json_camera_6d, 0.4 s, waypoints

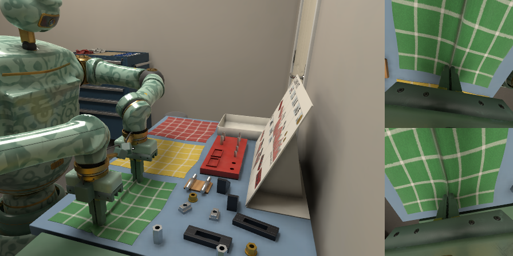R -214 209 610, -2 93 36, 96 11 -25, 2. L -160 146 778, -2 94 35, -96 -12 26, 2. Base. Camera 430, 2 -93 -36
{"right": {"position": [-0.214, 0.209, 0.610], "rotation": [0.271, -0.339, 0.901, 0.962, 0.113, -0.247], "gripper": 0.002}, "left": {"position": [-0.160, 0.146, 0.778], "rotation": [-0.287, 0.328, -0.900, -0.958, -0.118, 0.263], "gripper": 0.002}, "base": [0.000, 0.000, 0.000]}

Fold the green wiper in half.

{"right": {"position": [-0.214, 0.196, 0.604], "rotation": [0.276, -0.338, 0.900, 0.961, 0.119, -0.250], "gripper": 0.000}, "left": {"position": [-0.159, 0.133, 0.772], "rotation": [-0.287, 0.330, -0.899, -0.958, -0.123, 0.260], "gripper": 0.000}, "base": [0.000, 0.000, 0.000]}
